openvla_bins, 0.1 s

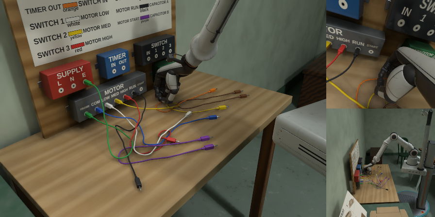R -6 -25 1093, -22 92 33, -51 -40 76, 0, tips 25 55 154, 26 74 157, 9 61 105, -14 57 94, -30 55 85. Base. Camera 497, -4 -88 -48

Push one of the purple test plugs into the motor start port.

128 128 128 128 128 128 0 128 129 128 128 128 128 128 128 128 128 128 128 128 128 128 128 128 128
